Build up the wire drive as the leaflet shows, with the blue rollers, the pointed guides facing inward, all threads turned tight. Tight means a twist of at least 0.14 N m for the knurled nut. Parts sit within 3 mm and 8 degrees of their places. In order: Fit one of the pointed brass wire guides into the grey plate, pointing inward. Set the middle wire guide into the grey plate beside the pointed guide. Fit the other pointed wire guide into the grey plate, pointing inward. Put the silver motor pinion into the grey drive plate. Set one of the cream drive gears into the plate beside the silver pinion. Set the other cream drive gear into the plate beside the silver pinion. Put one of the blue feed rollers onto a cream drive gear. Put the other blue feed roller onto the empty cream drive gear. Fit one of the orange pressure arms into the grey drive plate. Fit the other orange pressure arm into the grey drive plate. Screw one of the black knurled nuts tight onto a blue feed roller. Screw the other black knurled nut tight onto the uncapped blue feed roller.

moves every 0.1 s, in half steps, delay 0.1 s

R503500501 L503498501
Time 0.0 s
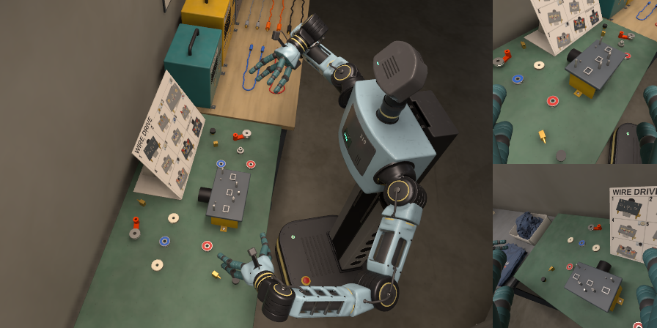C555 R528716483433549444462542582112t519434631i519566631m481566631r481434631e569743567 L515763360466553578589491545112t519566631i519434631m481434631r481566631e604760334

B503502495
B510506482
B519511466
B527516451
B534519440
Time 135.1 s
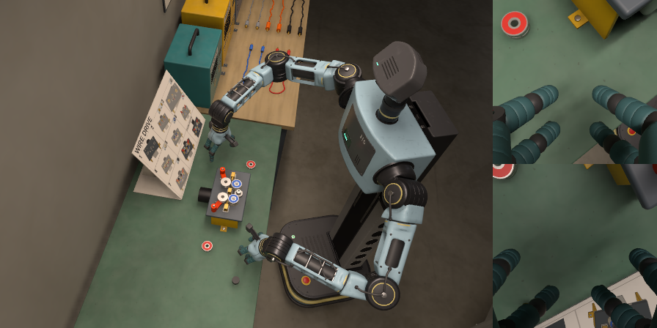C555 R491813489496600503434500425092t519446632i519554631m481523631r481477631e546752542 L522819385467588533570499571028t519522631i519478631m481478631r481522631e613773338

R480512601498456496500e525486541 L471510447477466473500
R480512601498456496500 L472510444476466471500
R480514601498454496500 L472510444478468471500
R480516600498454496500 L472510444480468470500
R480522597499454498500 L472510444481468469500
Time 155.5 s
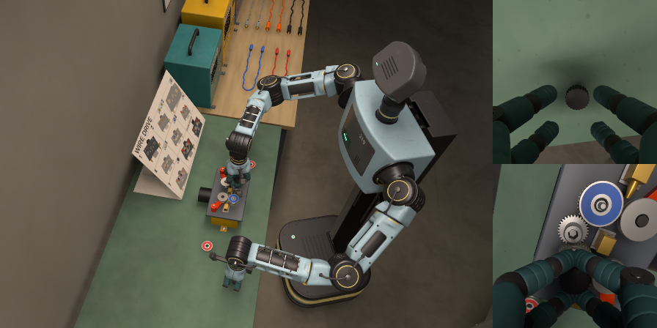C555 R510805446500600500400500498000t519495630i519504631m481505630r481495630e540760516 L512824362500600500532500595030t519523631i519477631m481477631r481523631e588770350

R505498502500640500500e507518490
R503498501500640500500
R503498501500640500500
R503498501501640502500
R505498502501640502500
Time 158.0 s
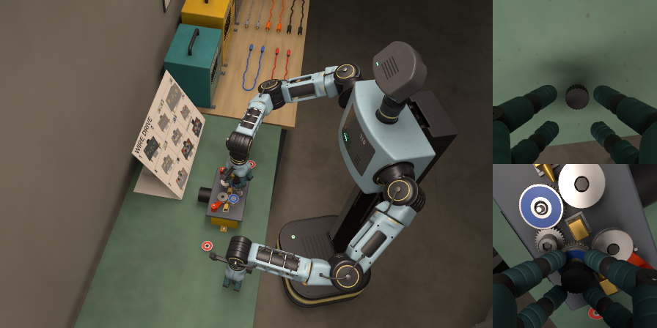C555 R510805446500600501414499550014t518485631i519515631m481515631r481485631e541762515 L512824362500600500532500595030t519523631i519477631m481477631r481523631e588770350

R503498501497362499500
R501498502499362498500
R502500504500362500500e492476506
R501498502500362500500
R503500503500362500500
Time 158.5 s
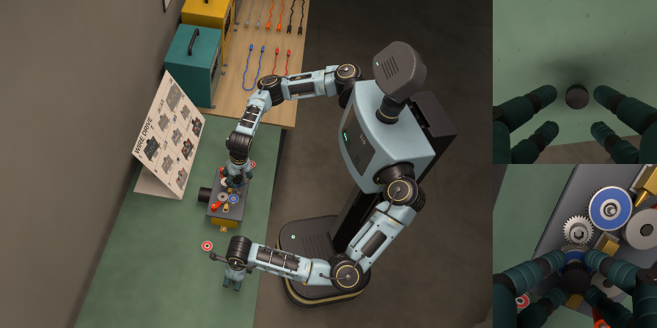C555 R510805446499600500410499456014t518485631i519516631m481515631r481485631e540758516 L512824362500600500532500595030t519523631i519477631m481477631r481523631e588770350

R503498501500362500500
R503498501500362500500
R501498502500362500500
R501498502500362500500
R503500501499362498500e496482500
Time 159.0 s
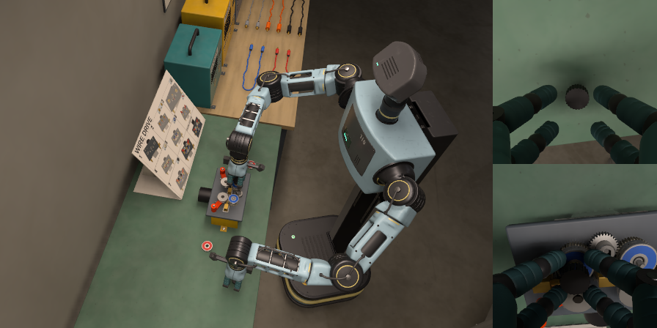C555 R510804446500600500496500400014t518485631i519516631m481515631r481485631e538754517 L512823362500600500532500595030t519523631i519477631m481477631r481523631e588770350

R503500501500362500500
R501498502500362500500
R501498502500362500500
R501498502500362500500
R503500503500362500500
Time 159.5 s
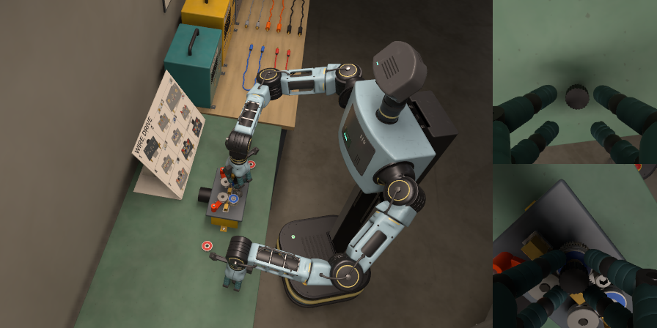C555 R510804446500600500581500441014t518485631i519516631m481515631r481485631e538751517 L512824362500600500532500595030t519523631i519477631m481477631r481523631e588770350

R503500503500362500500
R503498501498362501500e496484500
R501498502498362501500
R503498501500364500500
R503498501500380500500
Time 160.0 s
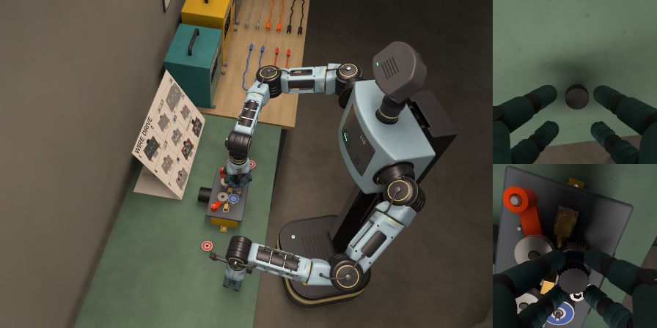C555 R510805446501600500594499534014t518485631i519516631m481515631r481485631e537749518 L512824362500600500532500595030t519523631i519477631m481477631r481523631e588770350

R503498501500402500500
R503498501500436500500
hold
hold
hold
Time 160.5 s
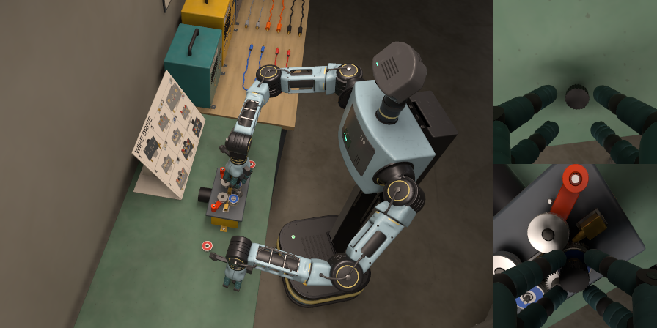C555 R511804446501600501570499571014t518485631i519516631m481515631r481485631e537748517 L512823362500600500532500595030t519523631i519477631m481477631r481523631e588770350

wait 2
R501502502t500504500i500496500m500496500r500505500
R501502502498502501500
R501502502498516501500t500504500i500496500m500496500r500505500
R503500501500534500500t500504500i500496500m500496500r500505500
R503500501500560500500t500504500i500496500m500496500r500505500
